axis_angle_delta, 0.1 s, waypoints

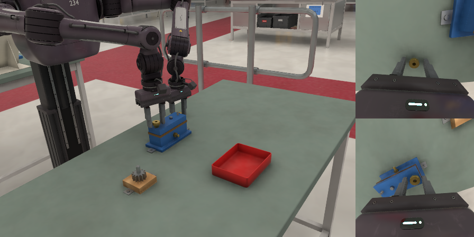R 475 77 96, 0 0 -100, -26 -97 0, 39. L 364 294 16, -1 0 -100, -10 -99 0, 48. Base. Camera 1230 -542 552, -66 63 -42, 71 70 -6

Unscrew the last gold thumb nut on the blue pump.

right position: 0.1 -0.1 0.0; rotation: 0.00 0.01 -1.00 34.5
base: 0.0 -0.1 0.0
